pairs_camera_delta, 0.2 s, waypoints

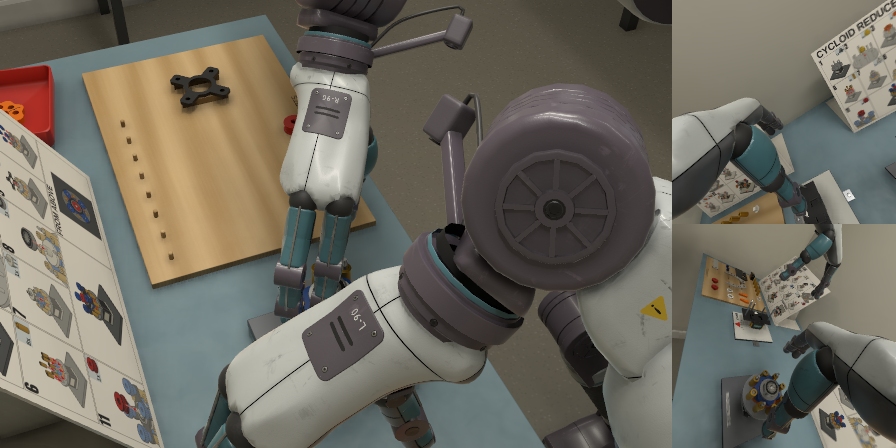R -8 30 788, -6 76 65, -25 62 -75, 119, tips 21 -14 152, 34 129 154, 9 130 155. L -15 152 539, -1 70 71, 93 -26 27, 119, tips 22 14 152, 30 -130 154, 6 -130 154. Camera 1538, 1 -70 -72

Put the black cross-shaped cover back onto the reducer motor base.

R: position x=-2 y=-3 z=+3 grip=-1 thumb thumb_x=+0 thumb_y=+3 thumb_z=+1 index index_x=-1 index_y=+0 index_z=+0 middle middle_x=+0 middle_y=-1 middle_z=+0 | L: position x=+0 y=+0 z=+0
